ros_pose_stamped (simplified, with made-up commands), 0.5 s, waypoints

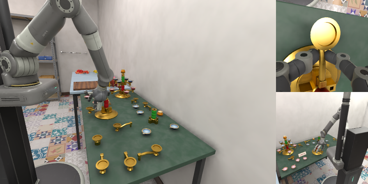R 384 156 63, -27 30 -91, -26 89 37, 5, tips 0 -16 175, 30 94 176, 0 13 177, -30 94 176. Base. Camera 493 -761 455, 20 94 -28, 98 -19 5
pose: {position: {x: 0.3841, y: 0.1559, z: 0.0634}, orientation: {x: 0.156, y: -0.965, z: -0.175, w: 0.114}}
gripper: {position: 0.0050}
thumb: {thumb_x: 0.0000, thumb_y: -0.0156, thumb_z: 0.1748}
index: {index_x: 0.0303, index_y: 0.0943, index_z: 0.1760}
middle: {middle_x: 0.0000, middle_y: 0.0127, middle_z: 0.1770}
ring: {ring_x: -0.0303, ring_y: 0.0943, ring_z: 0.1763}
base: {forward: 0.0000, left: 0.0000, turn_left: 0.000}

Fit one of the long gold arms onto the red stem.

pose: {position: {x: 0.3842, y: 0.1558, z: 0.0638}, orientation: {x: 0.156, y: -0.965, z: -0.175, w: 0.114}}
gripper: {position: 0.0118}
thumb: {thumb_x: 0.0000, thumb_y: -0.0201, thumb_z: 0.1753}
index: {index_x: 0.0303, index_y: 0.0952, index_z: 0.1759}
middle: {middle_x: 0.0000, middle_y: 0.0165, middle_z: 0.1776}
ring: {ring_x: -0.0303, ring_y: 0.0942, ring_z: 0.1763}
